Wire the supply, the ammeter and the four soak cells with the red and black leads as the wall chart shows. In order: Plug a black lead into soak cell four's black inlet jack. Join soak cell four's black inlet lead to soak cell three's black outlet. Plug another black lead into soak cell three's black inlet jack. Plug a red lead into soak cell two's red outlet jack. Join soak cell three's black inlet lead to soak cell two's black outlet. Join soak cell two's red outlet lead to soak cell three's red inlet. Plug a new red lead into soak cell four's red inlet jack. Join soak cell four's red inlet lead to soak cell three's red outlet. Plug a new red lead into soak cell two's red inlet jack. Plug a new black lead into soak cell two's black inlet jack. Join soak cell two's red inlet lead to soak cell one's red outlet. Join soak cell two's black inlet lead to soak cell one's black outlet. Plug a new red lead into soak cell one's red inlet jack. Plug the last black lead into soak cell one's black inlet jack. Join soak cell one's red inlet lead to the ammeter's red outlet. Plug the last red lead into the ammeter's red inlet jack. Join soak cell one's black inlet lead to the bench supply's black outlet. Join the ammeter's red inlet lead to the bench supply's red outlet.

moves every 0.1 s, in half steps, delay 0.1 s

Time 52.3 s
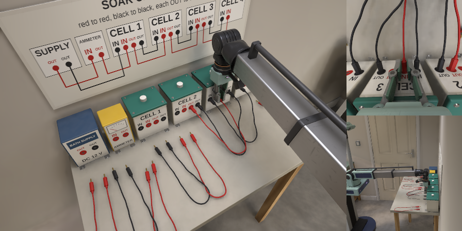C545 R537639409501600498412500453011e545585387

R496500507
R498500503
R500500500
R502500497
hold
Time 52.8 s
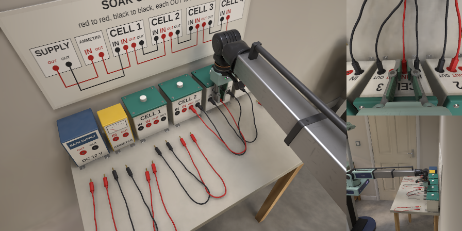C545 R537639409501600499412500453011e546585386

hold
hold
R502500497500500500510
R502500497500500500506
hold
hold
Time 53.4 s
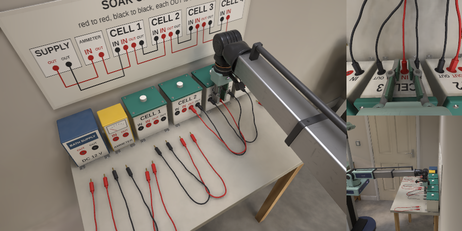C545 R538639409500600500412500453022e546585385

hold
R503486495
R508472486500500500507
R528464489500498500500
R549470500500496500500
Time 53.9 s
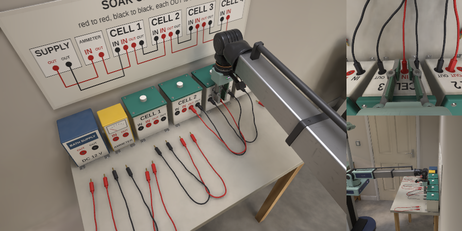C545 R538638408500600500412500453018e547584384

R580484515500494500500
R603494530500492500500
R618498537500492500500
R625498541500492500500
R625500541500492500500
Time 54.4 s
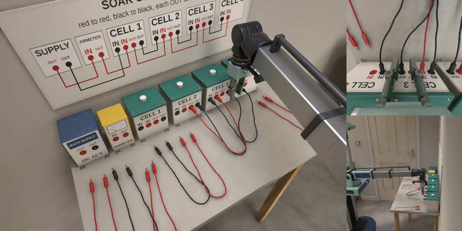C545 R554634411500600500414500449025e561580387

R625500541500490500500
R623500540500490500500
R622500539500492500500
R606500534500492500500
R584500527
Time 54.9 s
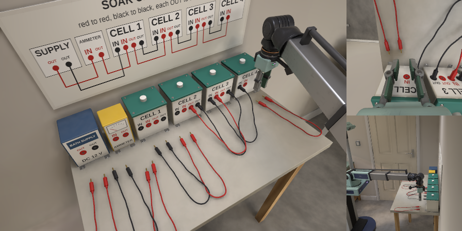C545 R580634419499600500417500444025e584580395

R552500518501496498500
hold
hold
hold
R505528496500498500500
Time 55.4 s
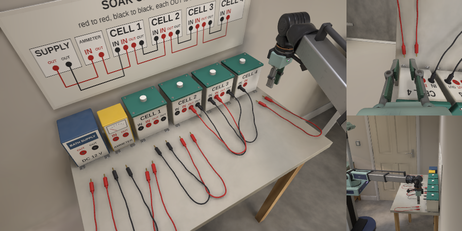C545 R591634423500600500419500442025e594580398

R507558492500494500500
R507588492498492499500
R506598494498492499500
R505582496500494500500
R502560497
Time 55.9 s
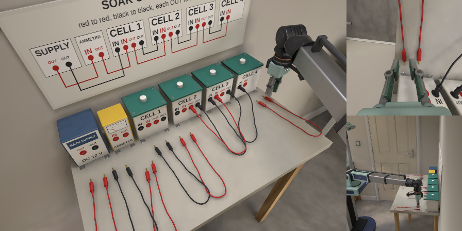C545 R592646422500600500421500439025e595591397

R501532498
hold
hold
R500500500500500500475
hold
